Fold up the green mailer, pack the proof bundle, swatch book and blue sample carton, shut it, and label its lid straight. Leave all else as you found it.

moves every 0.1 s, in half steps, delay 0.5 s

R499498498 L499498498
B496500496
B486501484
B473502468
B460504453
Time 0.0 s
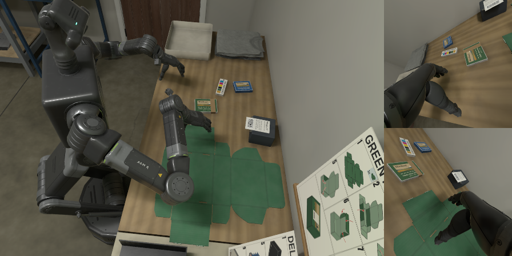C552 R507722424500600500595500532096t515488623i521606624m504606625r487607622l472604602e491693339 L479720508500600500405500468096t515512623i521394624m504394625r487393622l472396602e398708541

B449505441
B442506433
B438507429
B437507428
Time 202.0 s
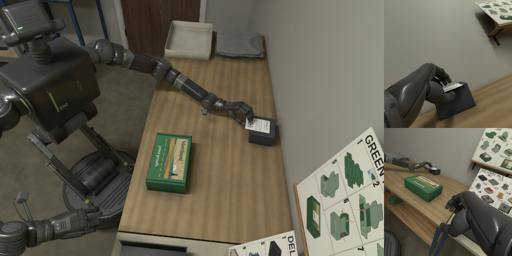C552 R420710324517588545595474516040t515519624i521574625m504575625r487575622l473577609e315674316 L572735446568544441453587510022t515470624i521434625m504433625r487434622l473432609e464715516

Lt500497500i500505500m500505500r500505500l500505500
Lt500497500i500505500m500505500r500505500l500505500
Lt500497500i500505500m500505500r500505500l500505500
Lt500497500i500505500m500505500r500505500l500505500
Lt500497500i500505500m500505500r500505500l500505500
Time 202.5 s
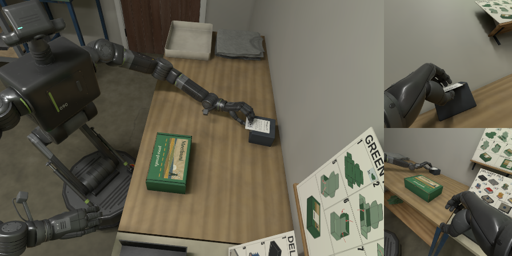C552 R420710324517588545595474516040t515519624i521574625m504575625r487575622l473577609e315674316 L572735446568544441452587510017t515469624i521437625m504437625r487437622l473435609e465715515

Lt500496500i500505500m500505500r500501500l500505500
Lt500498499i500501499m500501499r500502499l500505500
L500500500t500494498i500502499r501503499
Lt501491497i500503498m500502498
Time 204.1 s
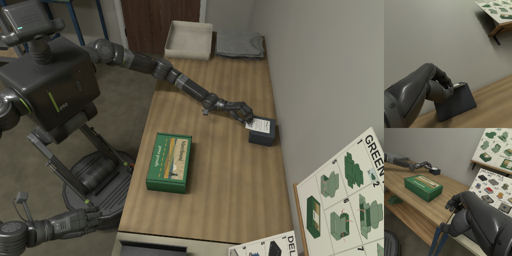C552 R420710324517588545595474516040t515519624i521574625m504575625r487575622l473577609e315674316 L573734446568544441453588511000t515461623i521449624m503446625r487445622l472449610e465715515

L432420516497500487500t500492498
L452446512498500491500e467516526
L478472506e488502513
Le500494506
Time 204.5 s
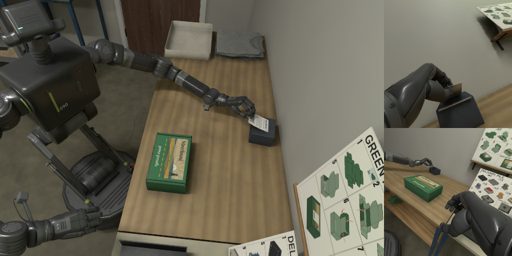C552 R420710324517588545595474516040t515519624i521574625m504575625r487575622l473577609e315674316 L571721446570540441457590510000t515460623i521449625m504448624r488448621l473449609e462715521

hold
Lt500492497i499507497m501503499l500501500
hold
hold
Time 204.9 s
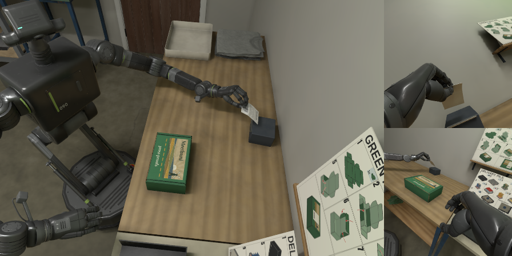C552 R420710324517588545595474516040t515519624i521574625m504575625r487575622l473577609e315674316 L561708449573534441463593508000t515460624i521449625m504448625r488448621l473450609e456718526

R497498500
hold
hold
L452498533
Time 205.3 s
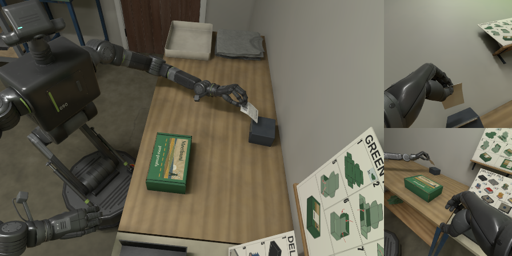C552 R420710324517588545595474516040t515519624i521574625m504575625r487575622l473577609e315674316 L561708449573534441463593508000t515460624i521449625m504448625r488448621l472451610e456718526

L404500567
R498498501 L368500593
L372496590
L413496559
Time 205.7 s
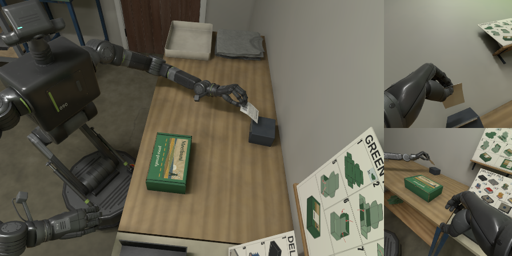C552 R420710324517588545595474516040t515519624i521574625m504575625r487575622l473577609e315674316 L561708449573534440463593508000t515460624i520449625m504448625r488448621l472451609e456718526

L461496526
L494498502
hold
hold
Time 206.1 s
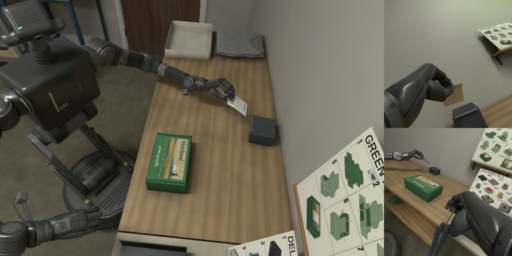C552 R420710324517588545595474516040t515519624i521574625m504575625r487575622l473577609e315674316 L544708461573534441463593508000t515460624i520449625m504448625r488448621l472451609e442721536

hold
hold
B499497506
B498492516
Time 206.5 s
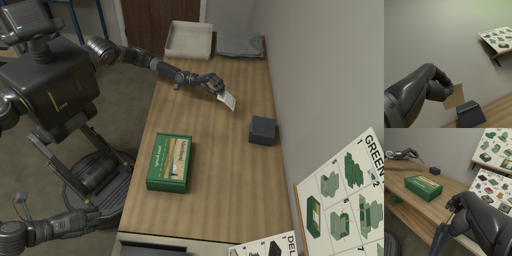C552 R420710324517588545595474516040t515519624i521574625m504575625r487575622l473577609e315674316 L536708466573534441463593508000t515460624i520449625m504448625r488448621l472451609e432719544

B496486529
B495480540
B494475550
B493471561
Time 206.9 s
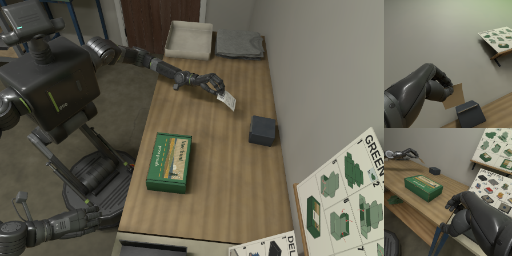C552 R420710324517588545595474516040t515519624i521574625m504575625r487575622l473577609e315674316 L536708466573534440463593508000t515460624i520449625m504448625r488448621l472451609e432719544

Lm500502499 B493467569
B492463576
B492461580
B492460583
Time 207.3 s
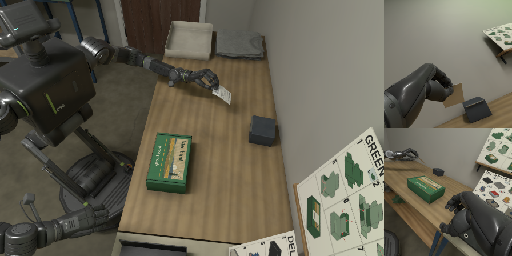C552 R426710325513588546594474524040t515519624i521574625m504575625r487575622l473577609e320674310 L529708477578534447463593505000t515460624i520449625m504448625r488448621l472451609e421719546

B492460582
B491459584
B492462579
B492464575
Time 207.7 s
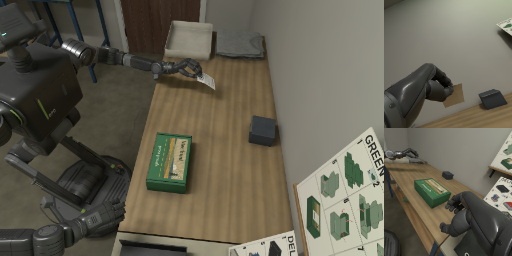C552 R438710330503588548587474542040t515519624i521574625m504575625r487575622l473577609e337674294 L509708500587534464463593497000t515460624i520449625m504448625r488448621l472451609e391719545

B493467568
B493471560
B494475551
B495480541
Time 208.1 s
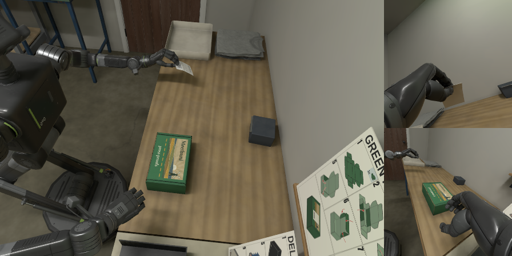C552 R452710339490588547573474563040t515519624i521574625m504575625r487575622l473577609e367674277 L476707521593534487465593488000t515460624i520449625m504448625r488448621l472451609e347719533

B497486529
B498493516
hold
hold
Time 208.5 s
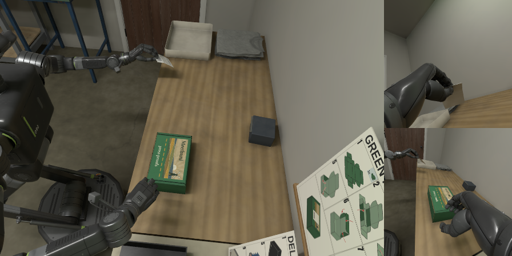C552 R460710347482588545561474575040t515519624i521574625m504575625r487575622l473577609e387674272 L452707531594534504467593482000t515460624i520449625m504448625r488448621l472451609e322719520

hold
hold
hold
R549502529477484486500 L513500444500508500500
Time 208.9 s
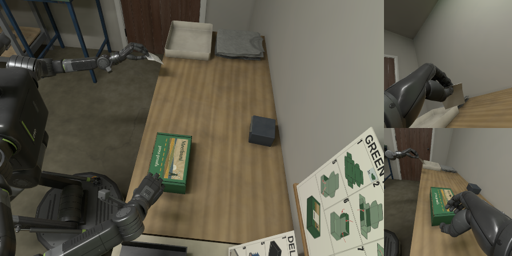C552 R462710350480588544556474578040t515519624i521574625m504575625r487575622l473577609e394674271 L444707533594534509468593480000t515460624i520449625m504448625r488448621l472451609e315719515

R599506560453468470500 L523504393500514500500
R636508586438458459500e657476626 L535508354500520500500
R634510582438458459500e640464638 L536506350500520500500
R589504558455472470500 L535502348500522500500e560594374
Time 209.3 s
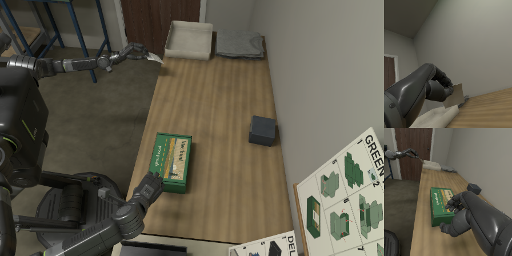C552 R462710350480588544556474578040t515519624i521574625m504575625r487575622l473577609e394674271 L444708533594534509468593480000t515460624i520449625m504448625r488448621l472451609e315719515

R539498527 L531502346500522500500e555566389
L530500345502522499500e544538417
L528502343500522500500t501492497i500508497m500502500e545536414
L532504348500522500500e544528417
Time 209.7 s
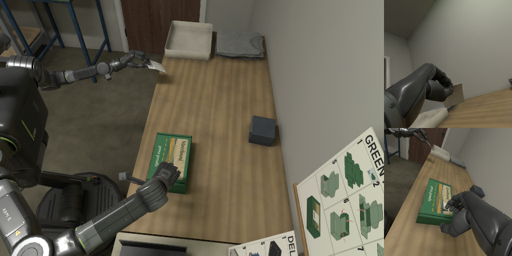C552 R483713361493599510533493594040t515519624i521574625m504575625r487575622l473577609e417671289 L450709510594534500466593484000t515460624i520449625m504448625r488448621l472451609e323737498

L534504349500522500500e543520421
R501498502 L532504351500522500500e541514425
L532504351500520500500
L531504352500520500500
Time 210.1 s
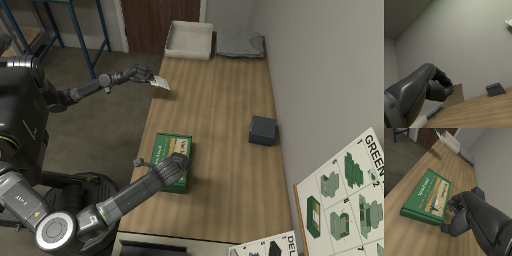C552 R488713364500600500528500596040t515519624i521574625m504575625r487575622l473577609e422669296 L455710485593534489465593488000t515460624i520449625m504448625r488448621l472451609e330746482

L532504348500522500500
L532504351500522500500
L533504352499522498500e549494465
L531504352497520500500e554492480
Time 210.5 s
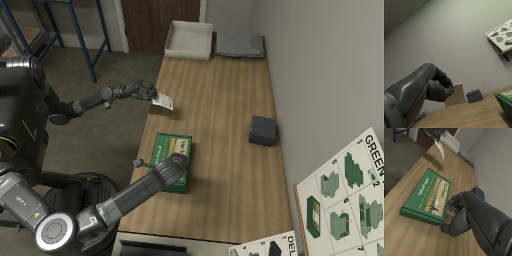C552 R489713364500600500528500596040t515519624i521574625m504575625r487575622l473577609e422669296 L461711456591534476463593493000t516461624i521450625m504448626r488448621l472451609e338751466

L531504352498522501500e560488487
L530502355500520500500e565484483
L528502365500520500500e565482481
L518502408500514500500e546486486
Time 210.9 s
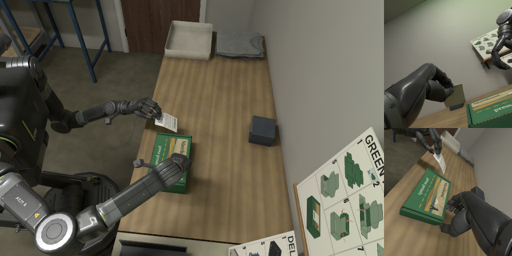C552 R489713364500600500528500596040t515519624i521574625m504575625r487575622l473577609e422669296 L467712427587534464463593498000t516461624i521450625m504448626r488448621l472451609e346751454

L509500455e524492495
L501498492
hold
hold
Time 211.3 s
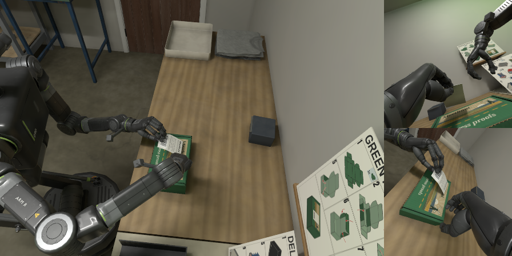C552 R489713364500600500528500596040t515519624i521574625m504575625r487575622l473577609e422669296 L474713396581534452463593503000t516461624i521450625m504448626r488448621l472451609e360748448

hold
hold
hold
hold
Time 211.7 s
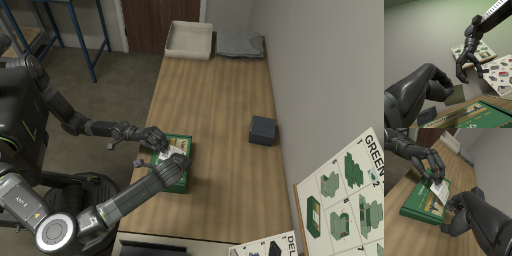C552 R489713364500600500528500596040t515519624i521574625m504575625r487575622l473577609e422669296 L475713390579534450463593504000t516461624i521450625m504448626r488448621l472451609e363747447

R497496505 L497496505
hold
hold
R498498501
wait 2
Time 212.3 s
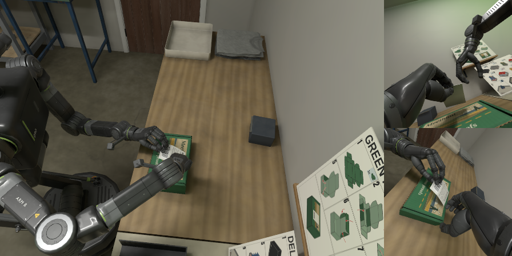C552 R489713364500600500528500596040t515519624i521574625m504575625r487575622l473577609e422669296 L475713390579534449462593504000t516461624i521450625m504448626r488448621l472451609e363747448

R499504530 L493508504492494499500
R499512557 L488518505484488500500
R501518578 L487528503483488502500
R501518578 L490528504487492500500
R501520571 L490528504494496502500
R498520562 L484526503498498504500t501492497m500503498
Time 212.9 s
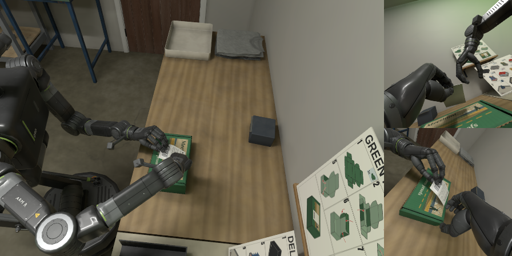C552 R489713365500600500528500596040t515519624i521574625m504575625r487575622l473577609e422669296 L475713390580534450462593503000t516461624i521450625m504447626r488448621l472451609e362747447

R498522549 L481526503501498507500
R497520539 L480524501501500507500
R496522532 L483524502501500510500
R497524527 L486522502501500510500
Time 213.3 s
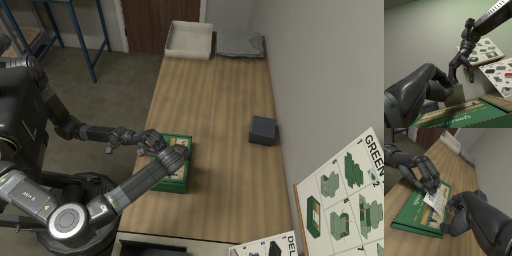C552 R489717379500600500528500596040t515519624i521574625m504575625r487575622l473577609e427670304 L473719391582530452462592492000t516461624i521450625m504448626r488448621l472451609e356749442

R496534520e504510510 L490514504
R495542510
R495542504
R498536501
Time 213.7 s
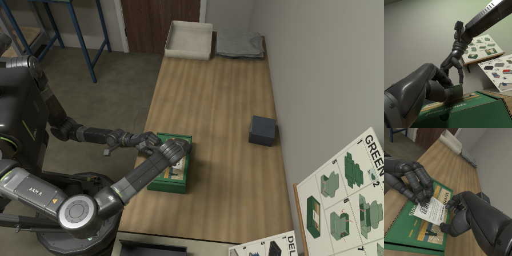C552 R489721386500600500528500596040t515519624i521574625m504575625r487575622l473577609e429672309 L470724391581534452458590493000t516461624i521450625m504448625r488448621l472451609e352749441

R498528501
R498524501
hold
R497520500m500501501 Lt501493498i499505498m500501499
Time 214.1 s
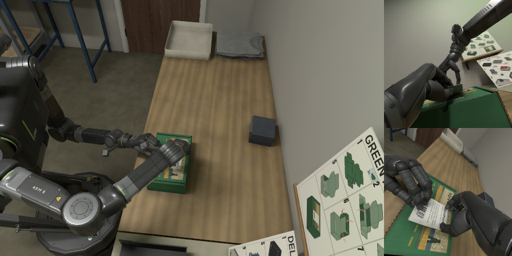C552 R489728389500600500528500596040t515519624i521574625m504575625r487575622l473577609e430674311 L469727391580537453454589493000t516461624i521450625m504448625r488448621l472451609e350750440

Lt501498500i500502500m500501500
Rt500505500i500499500m500500501 Lt500501500i500499500m500499500r500499500
Rt501509499i500497500m500499500 Lt500501500i500499500m500499500r500498500l500498500
Rt501511499i500496500 Lt500502500i500498500m500498500r500497500l500497500
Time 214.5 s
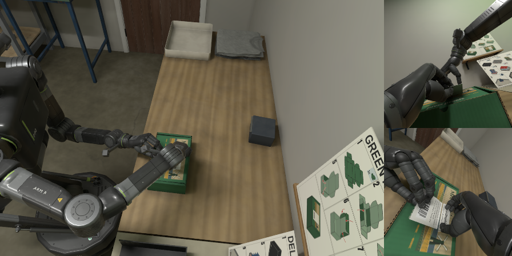C552 R489731389500600501528499596040t515519624i521573625m504574624r487575622l473577609e430677311 L469727391580537453454589493000t515461624i521450624m504448625r488448621l472451609e350750440

Lt501502500i500497500m500497500r500497500l500496500
Rt500507499i500497500 Lt501506500i500492500m500492500r500493500l499494500
Rt500503500i500499500 Lt501508500i500491500m500492500r500493500l499488500
Rt500501500 Lt501508499i500492500l500490500
